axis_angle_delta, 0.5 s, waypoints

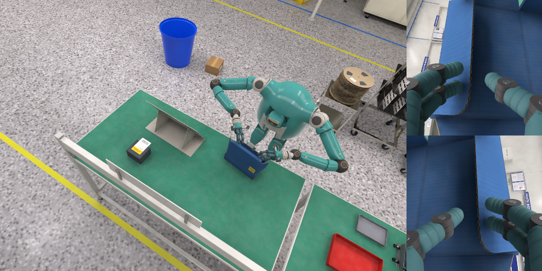R 495 -68 187, 71 70 -10, 13 0 99, 24, tips 0 -21 145, 12 20 146, -12 20 146. L 494 83 187, 69 -71 -10, -14 0 -99, 23, tips 0 21 145, 12 -20 147, -12 -20 146. Base. Camera 1404 208 1464, -50 -31 -81, -64 76 10

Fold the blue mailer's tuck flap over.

right position: 0.4 -0.1 3.8; rotation: 0.00 1.00 0.08 12.8; gripper: 4.9; thumb: 0.0 -1.3 0.0; index: 0.0 1.2 0.0; middle: 0.0 1.4 0.0
left position: 0.2 -0.1 3.7; rotation: 0.02 1.00 0.09 12.5; gripper: 4.8; thumb: 0.0 1.3 0.0; index: 0.0 -1.2 0.0; middle: 0.0 -1.4 -0.1
